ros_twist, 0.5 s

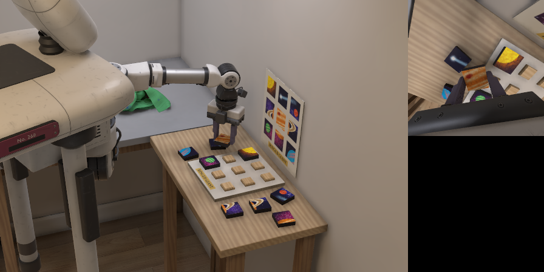R 818 117 63, 0 2 -100, 36 -93 -2, 47. Camera -448 -1127 1126, 59 62 -51, 73 -68 2

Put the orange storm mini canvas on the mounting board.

twist: {linear: {x: -0.078, y: -0.189, z: -0.016}, angular: {x: -0.01, y: 0.02, z: -1.17}}
gripper: {position: 0.045}
